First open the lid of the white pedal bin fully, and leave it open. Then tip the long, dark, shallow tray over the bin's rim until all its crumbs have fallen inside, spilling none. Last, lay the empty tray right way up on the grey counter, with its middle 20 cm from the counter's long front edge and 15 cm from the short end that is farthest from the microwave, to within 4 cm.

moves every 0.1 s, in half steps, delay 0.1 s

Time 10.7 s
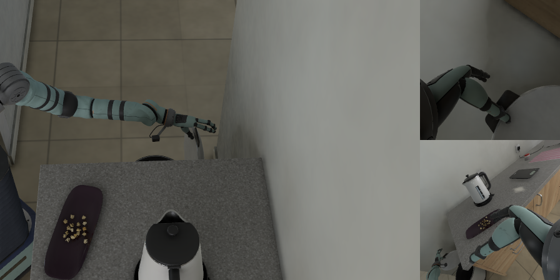C553 R391802442563543565561525425081t513490603i518589604m503590605e303819389 L530922574568573498428568515081t513511603i518411604m503410605e410906588

L497496499
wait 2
L486486497t500496501i500504501m500504500
L471474493t500495501m500505500
L456460484498504501500i500506501m500505500
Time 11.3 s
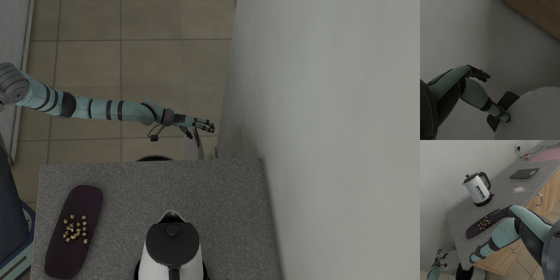C553 R391802442563543565561525425081t513490603i518589604m503590605e303819389 L528921574568573498428568515081t513510603i518412605m503411605e409907588

L449450476498506501500t500497501i500501500m500501500
L447438466496510502500t500490502i500505501m500502500
L450428458496512502500t500497500i500501500m500502500e482502508
L456422451494516502500t500495501i500503501e496496510
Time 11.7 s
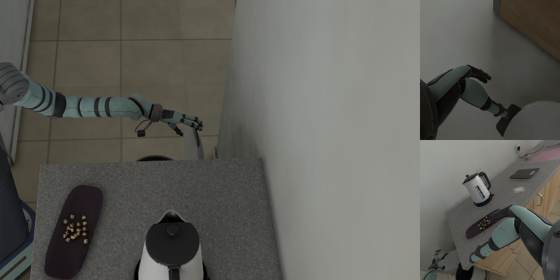C553 R390802442563543565561525425081t513490603i518589604m503590605e303819389 L517909567567574493428567518071t513501606i518418606m503416605e402909589

L460418447495520504500t500488501i500509501m500505500
L467416442495522504500t500499500i500501500m500501500
L474414437493522505500t500494500i500503500m500503500
L477414436492524506500t500509498i500494498m500499500
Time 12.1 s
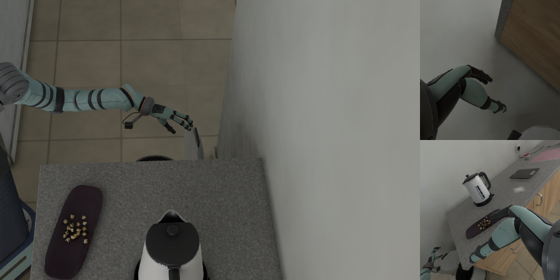C553 R390802442563543565561525425081t513490603i518589604m503590605e303819389 L510894557564575483429566524060t513494606i518424607m504420605e402907593

L482414436493526505500
L482414436493526505500i500496499m500498500e559456512
L483414438494526507500e561452507
L481412441494526507500
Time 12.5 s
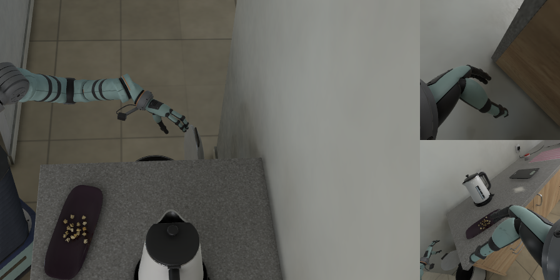C553 R391802442563543565561525425081t513490603i518589604m503590605e303819389 L505874540555576466432565535071t513502604i518418605m503418605e413898597

L478410442494526507500
L472410449496528506500
L467412453496530506500
L455424445497530503500e545442498
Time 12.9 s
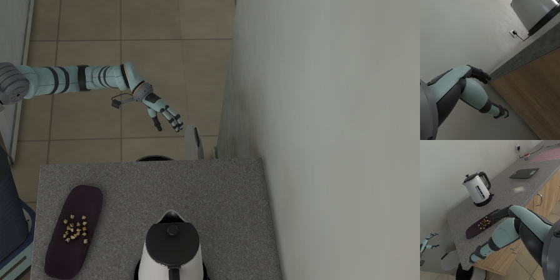C553 R391802442563543565561525425081t513490603i518589604m503590605e303819389 L500855528543578454437562546072t513503604i518418605m503418605e426884600

L446440434500530500500e539454490
L443454426502530499500e539456484
L443458422504528498500e537456480
L443462422504526498500e537456476
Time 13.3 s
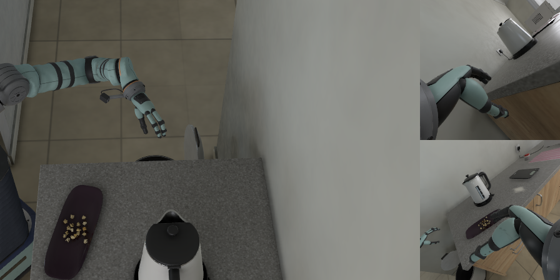C553 R391802442563543565561525425081t513490603i518589604m503590605e303819389 L488843512532579447448561560072t513503604i518418605m503418605e435872599

L443466422502526499500
L444468419501526497500
L444468419503526497500
L445470421503526497500e538460451
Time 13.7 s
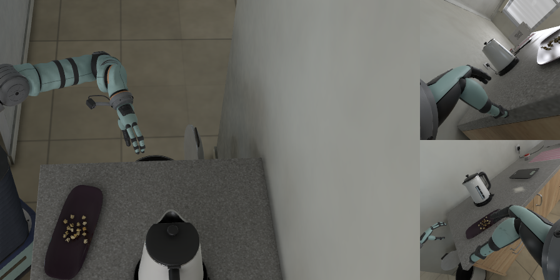C553 R391802442563543565561525425081t513490603i518589604m503590605e303819389 L476837494523580444461560570072t513503604i518418605m503418605e443861593

L445472421501526497500e537472439
L445476421501526497500e535480433
L446476423501526497500e532488426
L446482423501524497500e531498418
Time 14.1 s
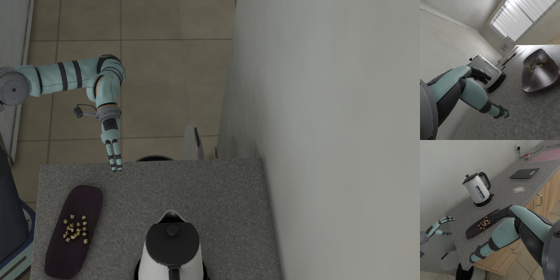C553 R391802442563543565561525425081t513490603i518589604m503590605e303819389 L465832477514581444476558578072t513503604i518418605m503418605e451852582

L449488424500524496500
L452498427500524496500
L454506432501522497500
L460520445499518498500
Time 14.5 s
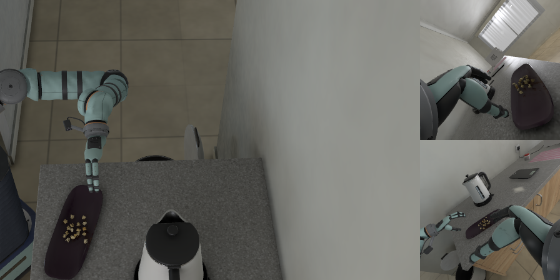C553 R391802441563543565561525425081t513490603i518589604m503590605e303819389 L454831461506582444492557582072t513503604i518418605m503418605e456851565

L470532459499512498500
L481534475499508498500
L491528489
L495516498
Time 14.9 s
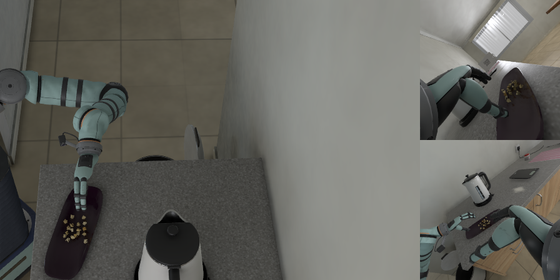C553 R390802441563542565561525425081t513490603i518589604m503590605e303819389 L449837453502583444499556583072t513503604i518418605m503418605e457856556

hold
hold
hold
L500504500
L499512503
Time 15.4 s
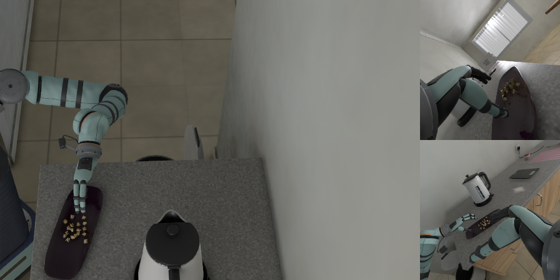C553 R390802442563542565561525425081t513490603i518589604m503590605e303819389 L448840453502582443499557582072t513503604i518418605m503418605e456858556

L499512509498502501500
L501508519
L502502532497504499500
L503498544496506500500e490516537
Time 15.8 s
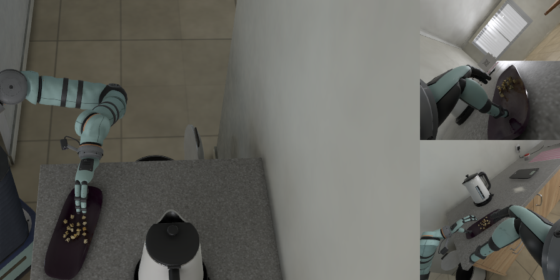C553 R390802442563542565561525425081t513490603i518589604m503590605e303819389 L449843454501582443500557582072t513503604i518418605m503418605e456860559

L506498556496508500500e486518549
L508496566496508500500e484514559
L509496572494508502500e479518563
L510498576494510502500t499501500
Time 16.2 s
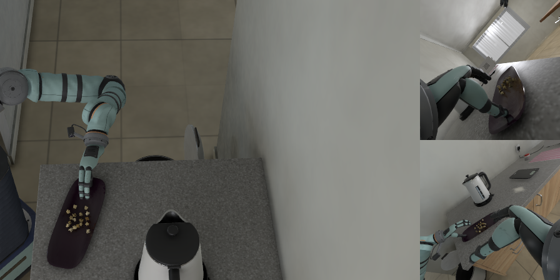C553 R390802442563542565561525425081t513490603i518589604m503590605e303819389 L450842466499580440504560580071t513502604i518418605m503418605e453863571

L509498574494510500500
L507496569494510500500
L507498558496508500500t500502500
L507498547498506501500
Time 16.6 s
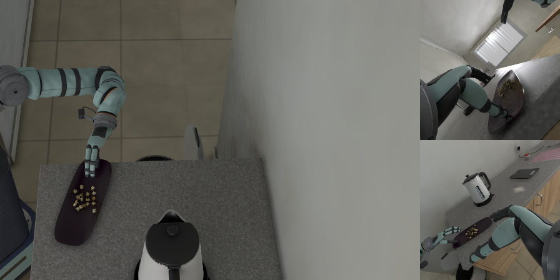C553 R390802442563542565561525425081t513490603i518589604m503590605e303819389 L452842480494577436509564576071t512502605i518418605m503418605e446867584

L504498535498504501500
L501498523498504501500
L499498513t500503499
hold
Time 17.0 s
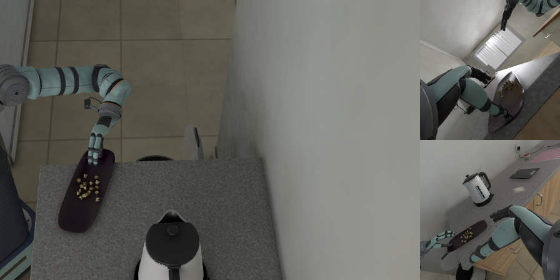C553 R390802442563542565561525425081t513490603i518589604m503590605e303819389 L453842490491575435512566574071t512502605i518418605m503418605e443871588

L498498501
Lt500504499
hold
hold
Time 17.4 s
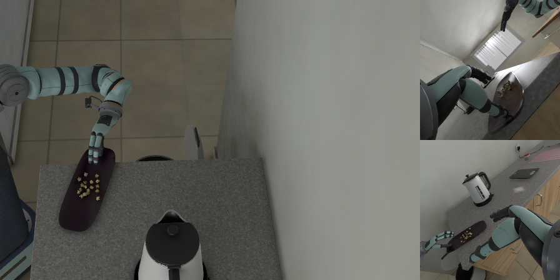C553 R390802442563542565561525425081t513490603i518589604m503590605e303819389 L453842490491575435512566574071t512502605i518418605m503418605e443871588

Lt500504499
hold
hold
hold
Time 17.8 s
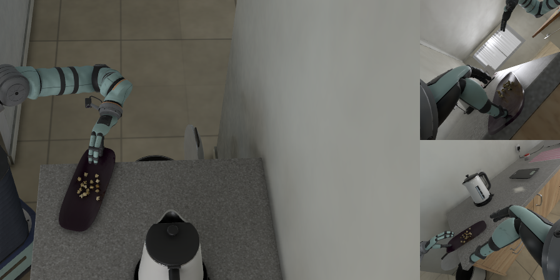C553 R390802442563542565561525425081t513490603i518589604m503590605e303819389 L453842490491575435512566574072t513502604i518418605m503418605e443870588

Lt501505500
hold
hold
hold
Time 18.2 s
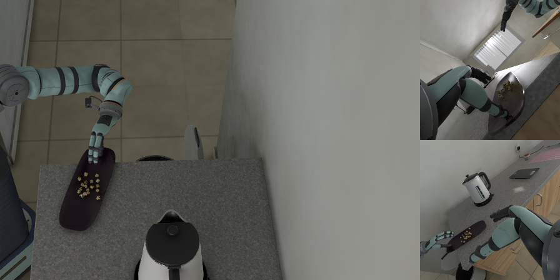C553 R390802442563542565561525425081t513490603i518589604m503590605e303819389 L453842490491575435512566574072t513503605i518418605m503418605e443870588

Lt500504499
hold
Lt500504498
hold
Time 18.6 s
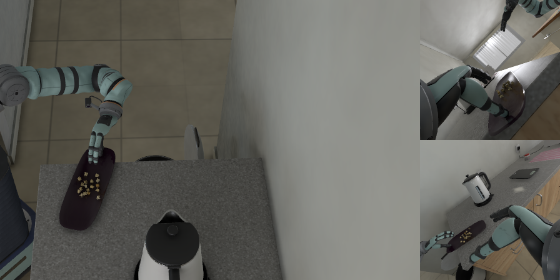C553 R390802442563542565561525425081t513490603i518589604m503590605e303819389 L453842490491575435512566574072t513503605i518418605m503418605e443870588

hold
hold
hold
hold
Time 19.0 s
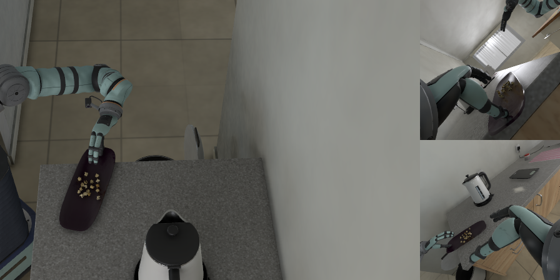C553 R390802442563542565561525425081t513490603i518589604m503590605e303819389 L453842490491575435512566574072t513503604i518418605m503418605e443870588

hold
hold
hold
hold
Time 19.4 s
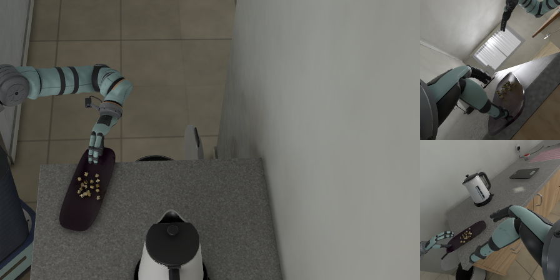C553 R390802442563542565561525425081t513490603i518589604m503590605e303819389 L453842490491575435512566574073t513503604i518418605m503418605e443870588

Lt499504500
hold
hold
hold
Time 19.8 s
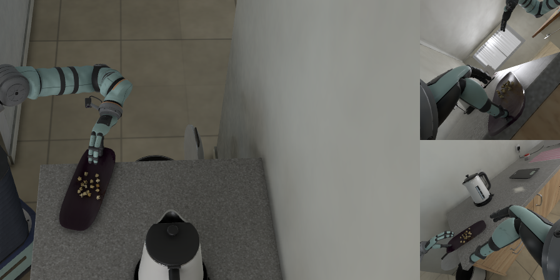C553 R390802442563542565561525425081t513490603i518589604m503590605e303819389 L453842490491575435512566574073t513503605i518418605m503418605e443870588

hold
hold
Lt500504498
hold
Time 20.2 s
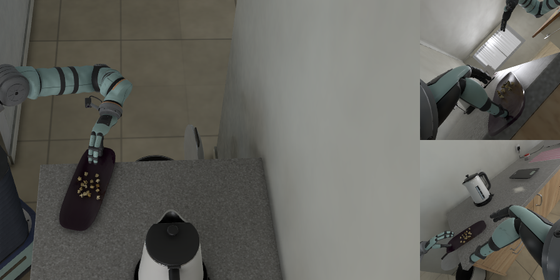C553 R390802442563542565561525425081t513490603i518589604m503590605e303819389 L453842490491575435512566574072t513503605i518418605m503418605e443870588

hold
hold
hold
hold
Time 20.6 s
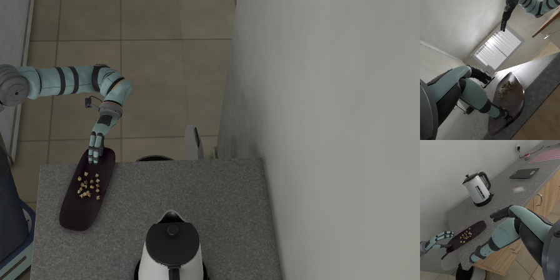C553 R390802442563542565561525425081t513490603i518589604m503590605e303819389 L453842490491575435512566574073t513503604i518418605m503418605e443870588

Lt499503500
Lt500502500
Lt500501500
hold
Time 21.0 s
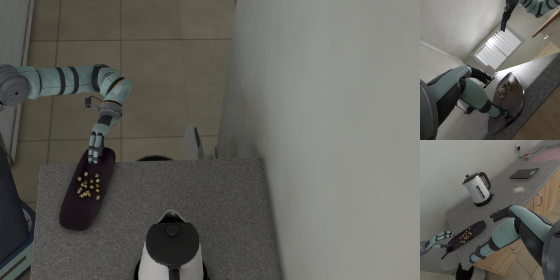C553 R390802442563542565561525425081t513490603i518589604m503590605e303819389 L453842490491575435512566574072t513503604i518418605m503418605e443870588

hold
hold
hold
hold
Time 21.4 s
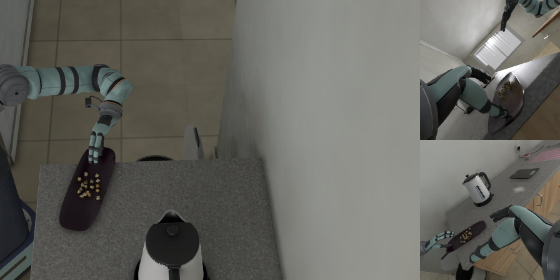C553 R390802442563543565561525425081t513490603i518589604m503590605e303819389 L453842490491575435512566574072t513503604i518418605m503418605e443870588

hold
hold
hold
hold
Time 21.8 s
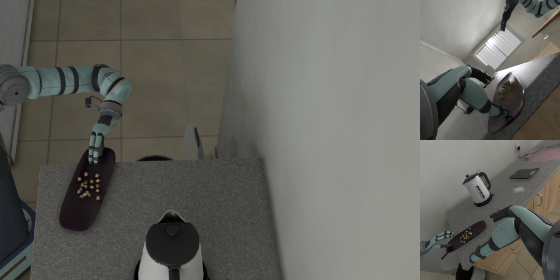C553 R390802442563543565561525425081t513490603i518589604m503590605e303819389 L453842490491575435512566574072t513503604i518418605m503418605e443870588

hold
hold
hold
hold
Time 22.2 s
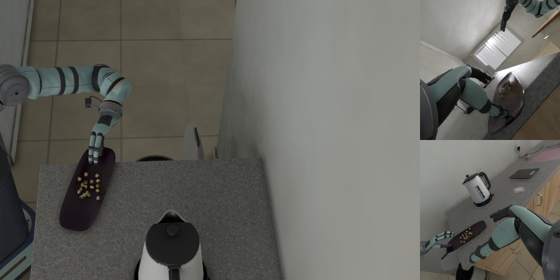C553 R390802442563543565561525425081t513490603i518589604m503590605e303819389 L453842490491575435512566574072t513503604i518418605m503418605e443870588

hold
hold
Lt499501500
hold
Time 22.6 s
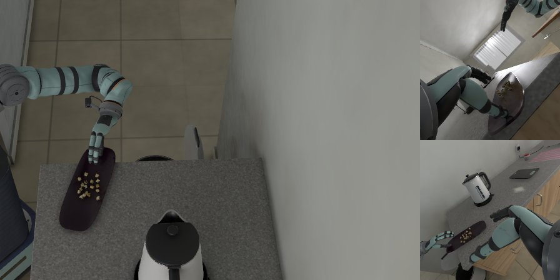C553 R390802442563543565561525425081t513490603i518589604m503590605e303819389 L453842490491575435512566574072t513503604i518418605m503418605e443870588

hold
hold
hold
hold
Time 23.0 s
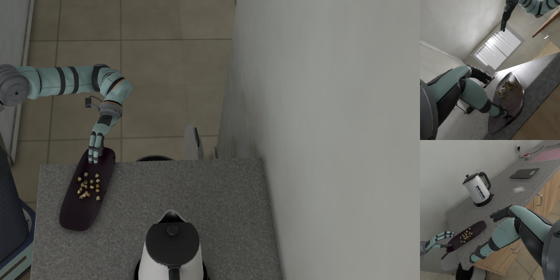C553 R390802442563543565561525425081t513490603i518589604m503590605e303819389 L453842490491575435512566574072t513503604i518418605m503418605e443870588

L498496501t499500500i500501500m500501500
L500490504494500500500t500495500i500506500m500505500
L500482511488500503500
L500476522482502503500t500495500i500506500m500505500
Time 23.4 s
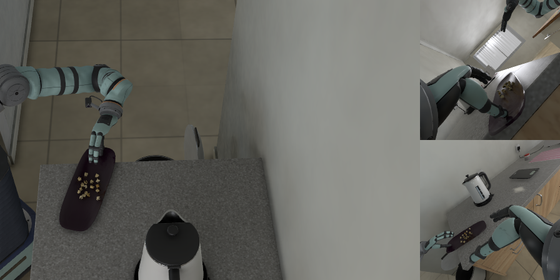C553 R390802442563543565561525425081t513490603i518589604m503590605e303819389 L453841491491574434512567573069t512502605i518420605m504420605e443871588

L504476535476502504500t500495500i500506500m500505500
L508486549469502504500t500495500i500506500m500505500
L509498557466502506500t500495500i500506500m500505500
L510512559466502506500t500496500i500505500m500505500
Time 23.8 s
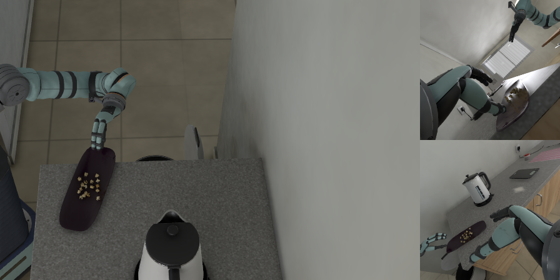C553 R390802442563542565561525425081t513490603i518589604m503590605e303819389 L454837498488561422510579560055t513495605i518429605m504426605e438881588

L509524553466502506500t500496500i500505500m500505500
L506536541464502507500t500496500i500505500m500505500
L503548527464502507500t500496500i500505500m500505500
L500550511466504508500t500496500i500505500m500505500
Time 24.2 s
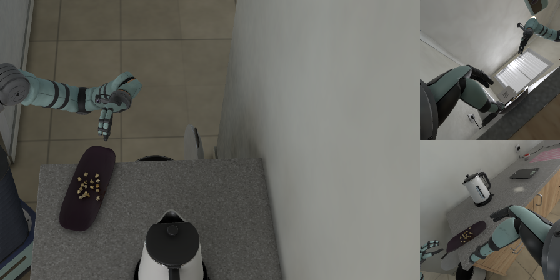C553 R390802442563543565561525425081t513490603i518589604m503590605e303819389 L457841509485537408507593536044t513490605i518435605m504432605e425899584

L498546496468504507500t500496500i500505500m500505500
L494534481472502505500t500496500i500505500m500505500
L491522469476502506500t500496500i500505500m500505500
L491510463484502503500t500495500i500505500m500505500
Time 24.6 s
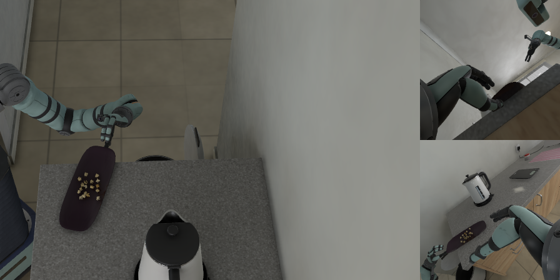C553 R391802442563543565561525425081t513490603i518589604m503590605e303819389 L457851508482512402502599512033t513485605i518441605m504439605e412911571

L491502463492502501500t500495500i500505500m500505500
L492498466496500502500t500495500i500499500m500505500
L493494473t500495500i500498500m500505500
L494492481t500495500m500505500
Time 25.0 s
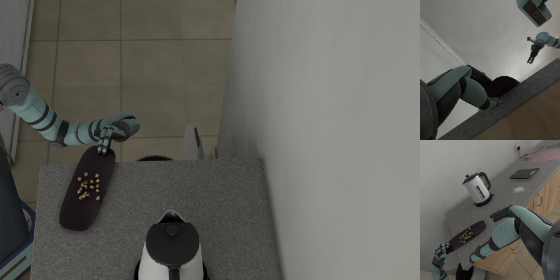C553 R390802442563543565561525425081t513490603i518589604m503590605e303819389 L455852500481503402500600503022t513480605i518446605m504445605e409914562

L495490489t500495500m500505500
Lt500495500m500505500
L497494499t500495500m500505500
L498496501t500495500m500505500
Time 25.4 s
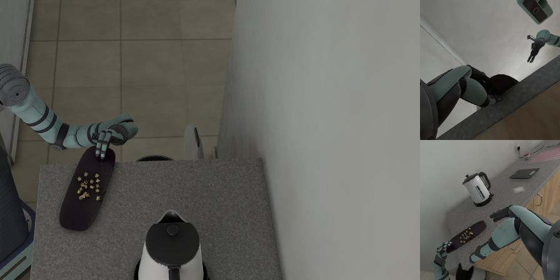C553 R390802442563542565561525425081t513490603i518589604m503590605e303819389 L454851497481504402500600504014t513474605i518444605m504451605e410914560

Lt500495500m500505500
Lt500497498i500502499m500501499
Lt501488495i500509498m500503498
Lt503478490i499515495m500506496
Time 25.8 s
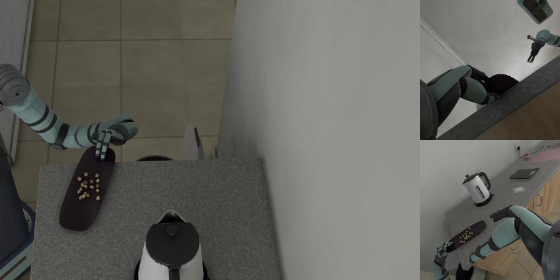C553 R390802442563542565561525425081t513490603i518589604m503590605e303819389 L454851496481504402500600504008t513470605i518444605m504455606e410914560

Lt503474487i499517494m500509495
Lt502478489i500511495m501511493
Li500511495m501513493
Lt502478488i500511495
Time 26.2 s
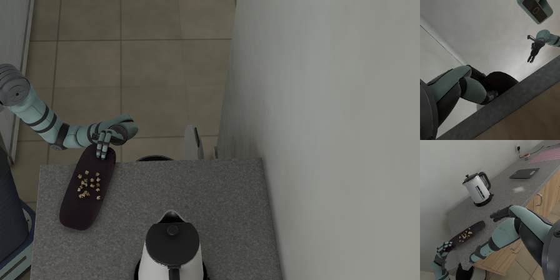C553 R390802442563542565561525425081t513490603i518589604m503590605e303819389 L454851496481504402500600504000t513465603i517453603m503455605e410914560

hold
Lt501477488
hold
hold
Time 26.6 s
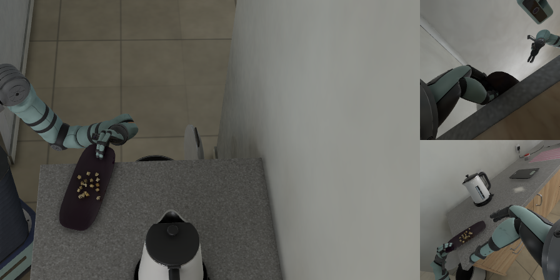C553 R390802442563542565561525425081t513490603i518589604m503590605e303819389 L454851496481503402500600503000t514465603i518454602m508455605e410914560

hold
hold
hold
hold
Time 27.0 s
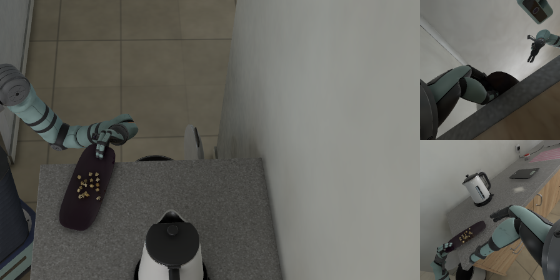C553 R390802442563542565561525425081t513490603i518589604m503590605e303819389 L454851497481503402500600504000t514465603i518454602m507455605e410914560

hold
hold
hold
Lt502477488i499509496m497514492
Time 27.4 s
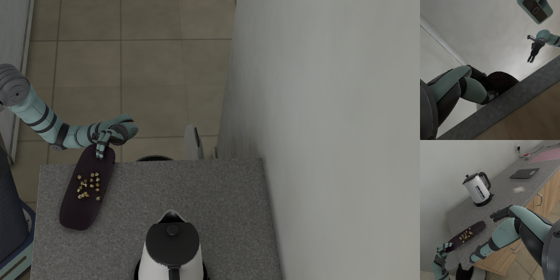C553 R390802442563542565561525425081t513490603i518589604m503590605e303819389 L454851497481504402500600504000t514465603i518454603m507455605e410914560

hold
hold
Li499510495m500512493
hold
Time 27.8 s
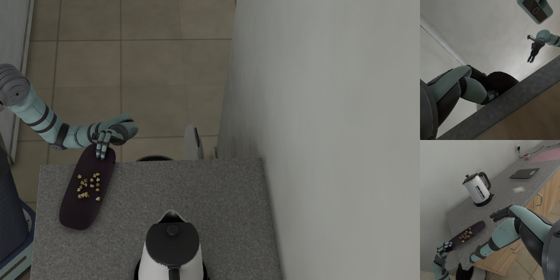C553 R390802442563542565561525425081t513490603i518589604m503590605e303819389 L454851497481504402500600503000t514465603i518454603m504455605e410914560

hold
hold
hold
hold
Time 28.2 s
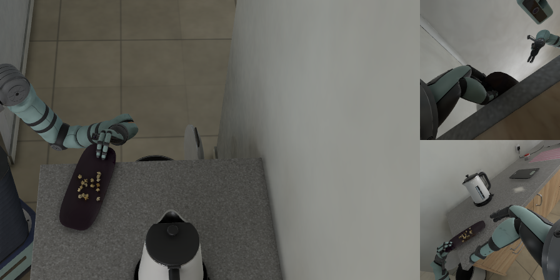C553 R390802442563542565561525425081t513490603i518589604m503590605e303819389 L454851496481504402500600503000t513465603i517454603m502456605e410914560

hold
hold
Lt502478489i500511495m502512494
hold
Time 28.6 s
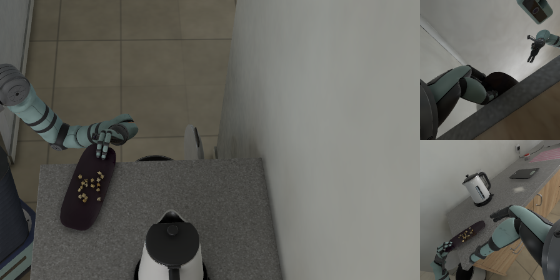C553 R390802442563542565561525425081t513490603i518589604m503590605e303819389 L454851496481504402500600503000t513465603i517454603m502456605e410914560

hold
Li499510496m497514492
hold
hold
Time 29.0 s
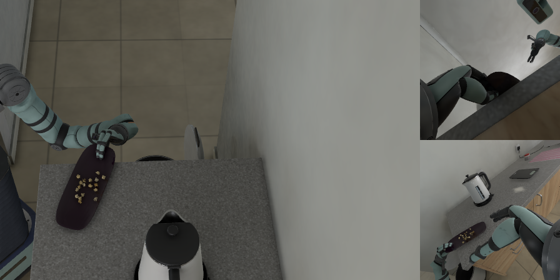C553 R390802442563542565561525425081t513490603i518589604m503590605e303819389 L454851496481504402500600504000t514466603i517454603m506456605e410914560

Li500511495m500512493
hold
hold
hold
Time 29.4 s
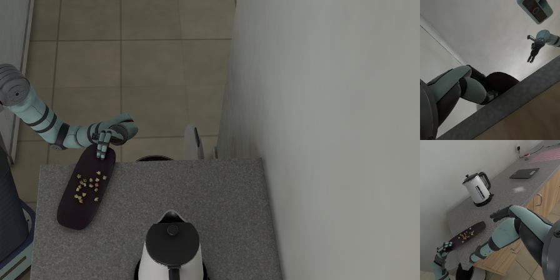C553 R390802442563542565561525425081t513490603i518589604m503590605e303819389 L454851496481504402500600503000t513465603i516454603m504455605e410914560

hold
hold
hold
hold
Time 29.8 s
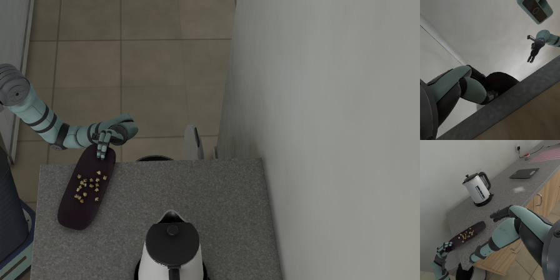C553 R390802442563542565561525425081t513490603i518589604m503590605e303819389 L454851496481504402500600503000t513465603i516454603m504455605e410914560

hold
hold
Lt501478489i501511494m501513492
hold
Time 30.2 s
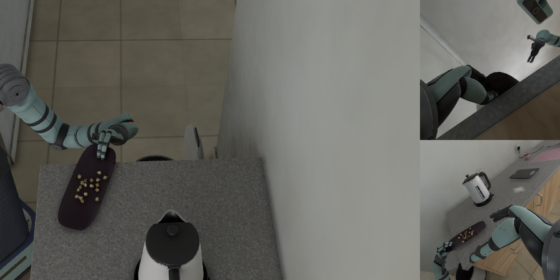C553 R390802442563542565561525425081t513490603i518589604m503590605e303819389 L454851496481504402500600503000t513465603i516454603m504455605e410914560

hold
Lm503511494
hold
hold
